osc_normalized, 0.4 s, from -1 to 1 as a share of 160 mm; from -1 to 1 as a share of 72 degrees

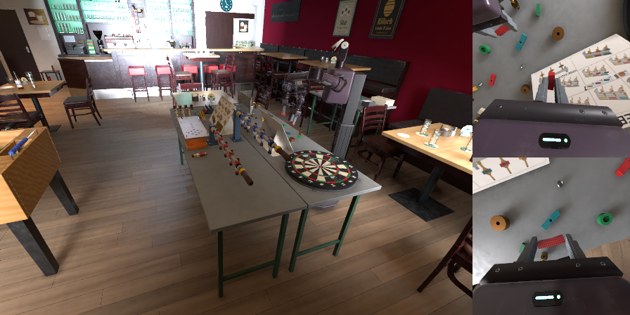R 366 67 121, 19 6 -98, 32 -95 0, 56. L 457 216 251, 0 0 -100, -1 100 0, 13. Base. Camera 442 2124 852, 19 -85 -50, -97 -23 2

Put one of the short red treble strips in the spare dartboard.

[0.000, 0.000, 0.000, 0.000, 0.000, 0.000, 0.16, 0.002, -0.001, -0.001, 0.000, 0.000, 0.000, 1.00, -0.496, 0.650, 0.048]
